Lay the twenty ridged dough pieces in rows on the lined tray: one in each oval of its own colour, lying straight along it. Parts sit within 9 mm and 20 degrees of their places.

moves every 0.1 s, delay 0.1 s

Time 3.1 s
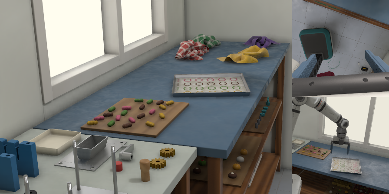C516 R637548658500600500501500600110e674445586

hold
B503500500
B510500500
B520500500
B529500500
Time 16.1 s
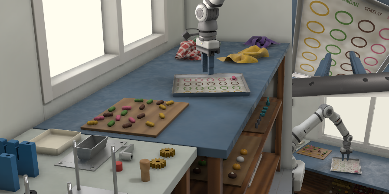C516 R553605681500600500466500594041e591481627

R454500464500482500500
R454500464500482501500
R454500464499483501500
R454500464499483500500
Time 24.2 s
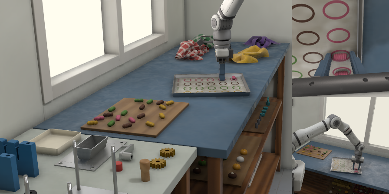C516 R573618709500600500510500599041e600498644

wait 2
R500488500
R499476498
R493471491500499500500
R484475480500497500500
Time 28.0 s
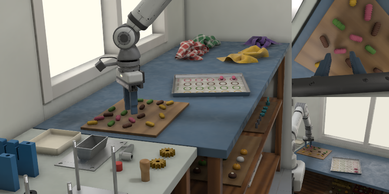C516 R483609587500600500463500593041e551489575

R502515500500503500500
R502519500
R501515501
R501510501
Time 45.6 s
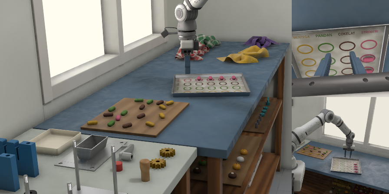C516 R535604689500600501509499600041e581492629

R466499452500499500500
R466500451500499500500
R465500451
R465500452499499500500
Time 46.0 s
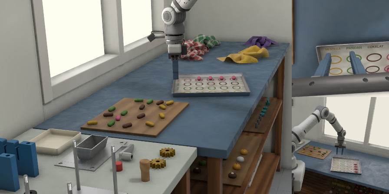C516 R523604671500600500508499600041e573488618

R466500452500498500500
R466500451
R466500451
R466500452499499500500
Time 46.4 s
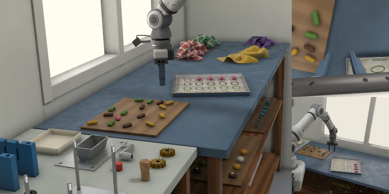C516 R508604649500600501506499600041e566486608

R465500452
R465500452
R466500451500499501500
R466500452
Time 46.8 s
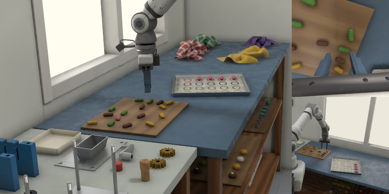C516 R495604629501600500505500600041e559487597

R466500452500499501500
R465502452500499500500
R467506454
R470507458499499500500
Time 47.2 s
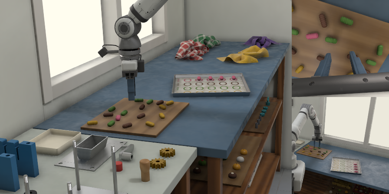C516 R482605609500600501504499600041e552491586

R478508468499499500500
R485507479
R493505490500499501500
hold
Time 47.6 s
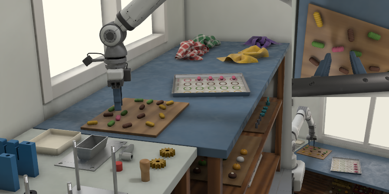C516 R473608596501600500503500600041e547497578

hold
R500499500
hold
R500504500
R500512500500499500500
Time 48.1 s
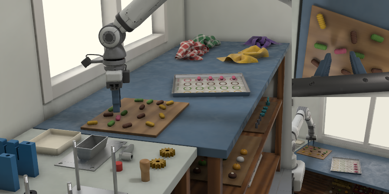C516 R472608594500600500502500600041e547498578

R500517500500498500500
R500516500
R501512500
R501508500
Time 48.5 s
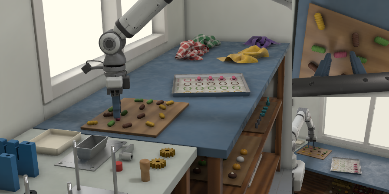C516 R472614594500600500500500600041e545501578

R500504500
hold
R500500500
R500500500500500500497
hold
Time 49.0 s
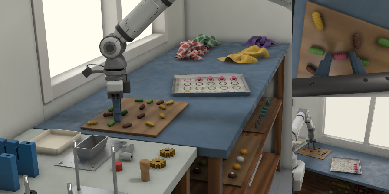C516 R472616594500600500500500600041e545502578

hold
R500500500500500500496
hold
R500500500500500500497
hold
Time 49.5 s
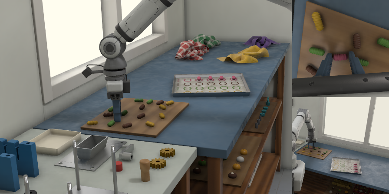C516 R472616594500600500500500600037e545503578

R501499500500500500497
hold
hold
R500500500
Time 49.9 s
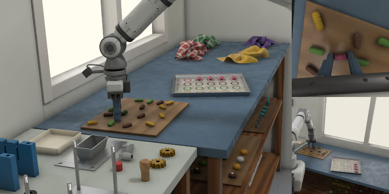C516 R472616594500600500500500600032e545502578

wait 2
R500489500
R501479502
R506474510
R514478521500501500500
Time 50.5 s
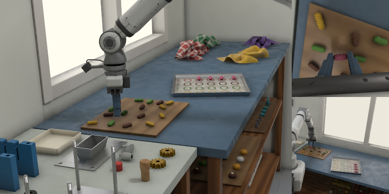C516 R472611594500600500500500600032e546500578

R521483535
R526487544500501500500
R529493548500501499500
R530497549500502499500
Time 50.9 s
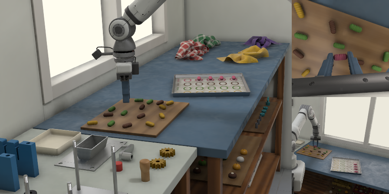C516 R480605609499600500501500600032e551493585

R530500549
R530499550500501500500
R530499549500501500500
R530500549
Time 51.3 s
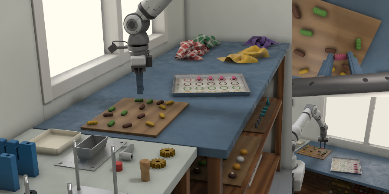C516 R491604629500600500503500600032e557490596

R530500549500501500500
R530500549501501500500
R530499549501502500500
R530500549
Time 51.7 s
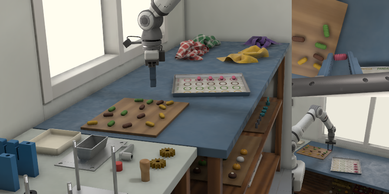C516 R503604649500600500505500600032e563489607

R530500550500501500500
R530500549500501500500
R529499549
R529500548500501500500
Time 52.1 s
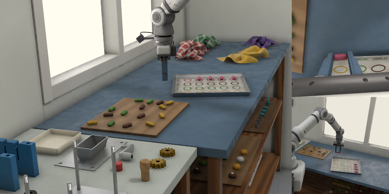C516 R514604670500600500506500600032e569491617

R529500549500502500500
R530500550
R530503549
R530506548501501499500
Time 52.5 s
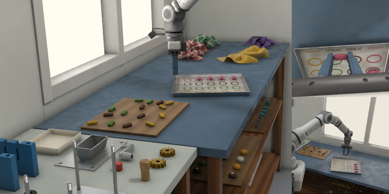C516 R526604690499600499508501600032e576497628

R528511546
R526514543500502500500
R520516533
R513516522
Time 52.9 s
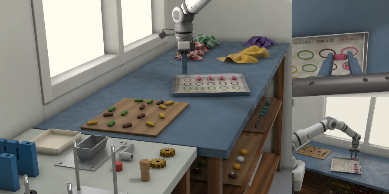C516 R536609708500600499510501599032e581507638

R505510510501500500500
R502504503
hold
hold
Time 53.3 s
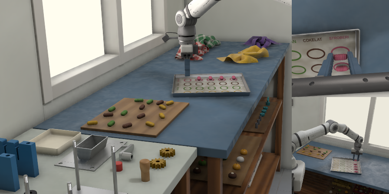C516 R538613712500600500510500599032e583514642

hold
R500505500
R500510500
R500513500
R500510500
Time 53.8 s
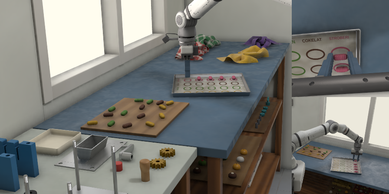C516 R538614712500600500510500599032e583515642

R500506500
R500503500500500500509
hold
hold
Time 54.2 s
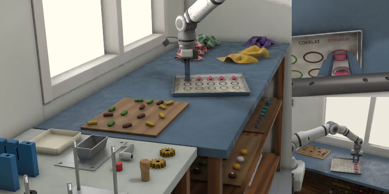C516 R538617712500600500510500599032e582517642

hold
hold
hold
R500488500
R499477498
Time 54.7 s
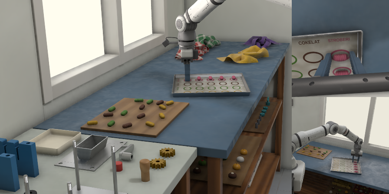C516 R538618712500600500510500599041e582517642

R495471489500503500500
R491475477500506500500
R484481464500508500500
R480486454500508500500
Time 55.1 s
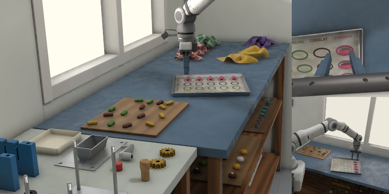C516 R537608708500600500514500599041e582508639

R478492448500509500500
R478496447500509500500
R478499447499510500500
R478500448499510500500
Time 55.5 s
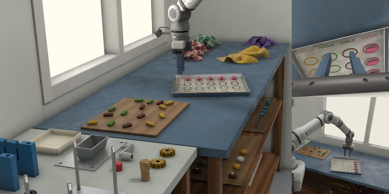C516 R529604688500600501526499596041e578494628

R478500448500509500500
R478500448500509500500
R478499447499509500500
R478500448499509500500
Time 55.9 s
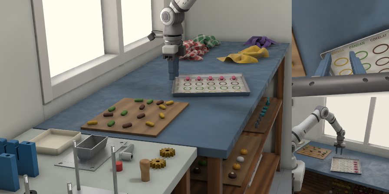C516 R521605667500600501539499592041e573487617

R478501448500509500500
R478502448500510500500
R479505450500510500500
R481507455499509500500
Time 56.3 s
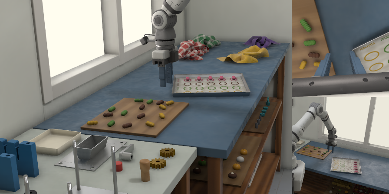C516 R512605645500600501551499586041e568483606

R486508466499507500500
R491507477499506500500
R496505489500504500500
R498502496
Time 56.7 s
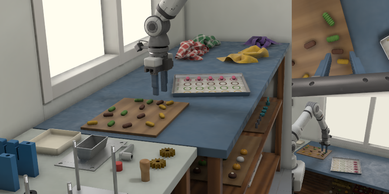C516 R507608631500600500560500580041e563483599

hold
hold
R500508501500502500500
R500515501500504500500
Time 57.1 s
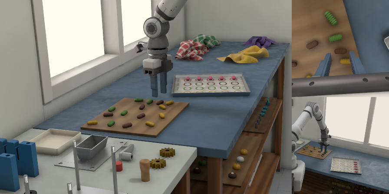C516 R506609630500600500561500579041e563483599

R500518500
R500514500
R501510499
R501507500
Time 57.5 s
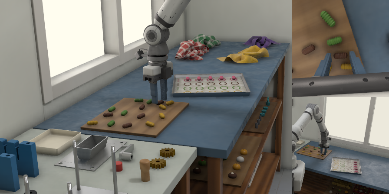C516 R506615630500600500564500577041e561487600

hold
R500501500
R500500500500500500497
R500500500
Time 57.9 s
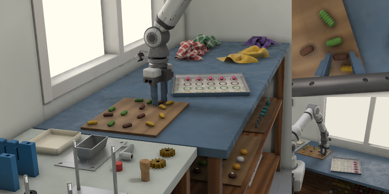C516 R506616630500600500564500577041e560488600

hold
R500499500500500500497
hold
R500500500500500500497
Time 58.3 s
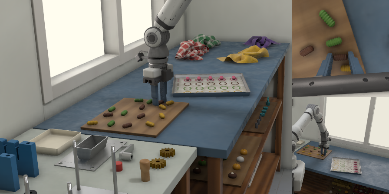C516 R506616630500600500564500577035e560488600

hold
hold
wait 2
R500490500
R502479501
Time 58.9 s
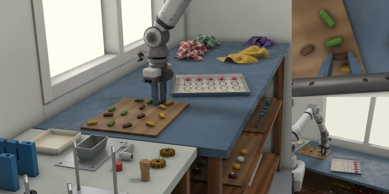C516 R506616630500600500564500577032e560488600

R510474507500498500500
R520477515500495500500
R531483524500493500500
R539487530500491500500
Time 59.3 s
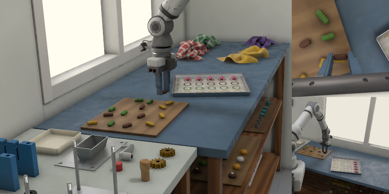C516 R511607634500600500561500580032e565482600

R544493533500491500500
R545497534500491500500
R545500534500491500500
R545500533500491500500
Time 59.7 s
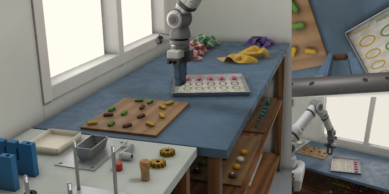C516 R528605647500600500550500587032e574477607

R545500534500491500500
R545500534500491499500
R545499534500491499500
R545499533500491500500
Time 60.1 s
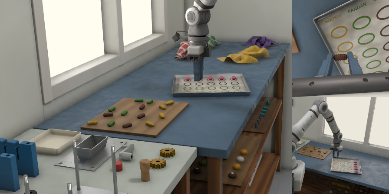C516 R546605662500600500539500592032e584475616

R545499533500491500500
R545500534501491500500
R545503534501491499500
R545506533500491500500
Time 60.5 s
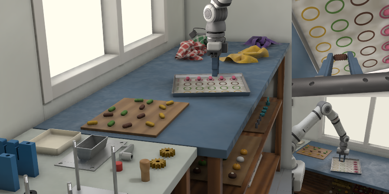C516 R564605676499600500527500596032e594475624

R543511532500491500500
R539515529500492500500
R529516522501493499500
R519515515501494499500
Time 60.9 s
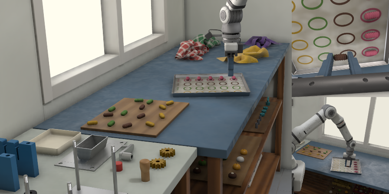C516 R580609688499600499515501599032e603479632

R509509508
R504504502500499500500
hold
hold
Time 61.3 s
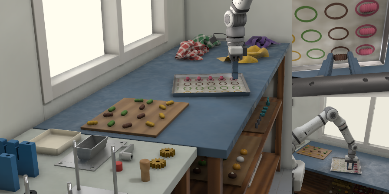C516 R584613691500600500511500599032e605483636

hold
R499505500
R499511500
R500513500
R500510500
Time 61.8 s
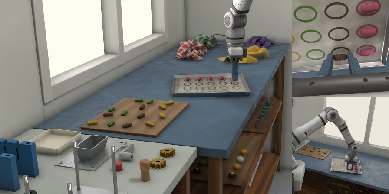C516 R583614691500600500511500599032e604484637

R500505500
R500503500500500500509
hold
hold
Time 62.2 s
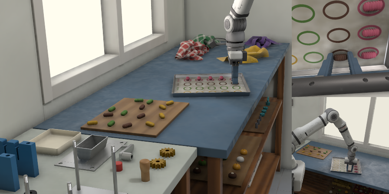C516 R583618691500600500511500599032e604486638

hold
hold
hold
R500488500
R498477499
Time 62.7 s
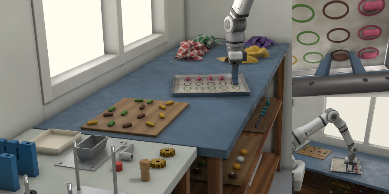C516 R583618691500600500511500599041e604486638

R490471493
R479475484500501500500
R466481475
R457486469500502500500
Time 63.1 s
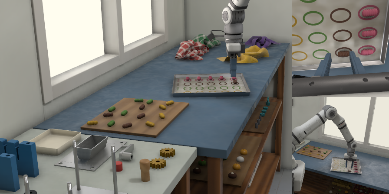C516 R580608688500600500511500599041e603479633

R453493465
R452497465500502500500
R452499465
R451499465500502500500
